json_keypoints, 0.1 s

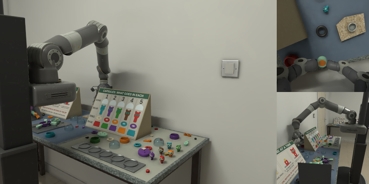R 640 330 86, 0 0 -100, 23 97 0, 17, tips 0 -23 158, 30 116 164, 0 18 161, -30 116 164. Base. Camera -376 -929 441, 73 67 -15, 67 -74 1
{"arm": {"points": [639.2, 329.7, 206.1, 635.3, 311.7, 86.1, 643.7, 348.0, 86.1], "thumb": [0.0, -22.7, 158.0], "index": [30.3, 115.9, 164.0], "middle": [0.0, 17.9, 160.5], "ring": [-30.3, 116.0, 163.6]}, "base": [0.0, 0.0, 0.000]}

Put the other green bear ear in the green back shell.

{"arm": {"points": [636.0, 331.7, 255.9, 633.2, 320.7, 135.9, 638.3, 342.6, 135.9], "thumb": [0.0, -20.9, 157.3], "index": [30.3, 116.0, 163.9], "middle": [0.0, 14.8, 159.0], "ring": [-30.3, 116.3, 163.5]}}
